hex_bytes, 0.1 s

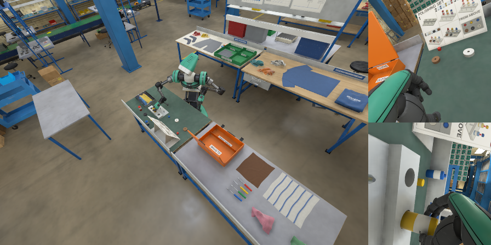R -620 1568 1557, -75 61 23, -28 1 -96, 31, tips 14 23 124, 24 69 126, 6 69 125, -10 43 55, -22 42 51. L 25 1473 1493, -20 98 -1, 43 9 90, 23, tips 15 -21 124, 15 -73 125, 6 -43 74, -10 -40 66, -21 -39 60. Base. Camera 1656, -9 78 62, 99 12 0

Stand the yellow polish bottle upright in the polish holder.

816803814800800800D31800800800800800800800800800800800800800800800800800800800800800C45800800800800800800800800800800800800800800800800800800
